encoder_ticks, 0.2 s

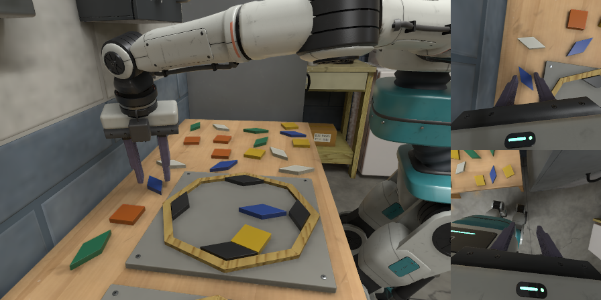R joints -22 128 82 134 -28 95 -98, 180 -180 280, 0 0 -100, 0 -100 0, 60. L joints 97 59 -107 63 -67 73 -59, 558 439 29, 14 -24 -96, -86 -51 1, 45. Torso joints 298. Base. Camera 198 865 310, 38 -84 -39, -92 -40 -2
1802,3505,2986,3569,1733,3133,932,60,3153,2723,828,2770,1281,2881,1374,45,298,0,0,2048

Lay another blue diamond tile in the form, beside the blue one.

1802,3505,2986,3569,1733,3133,932,60,3151,2726,830,2774,1283,2876,1378,45,298,0,0,2048
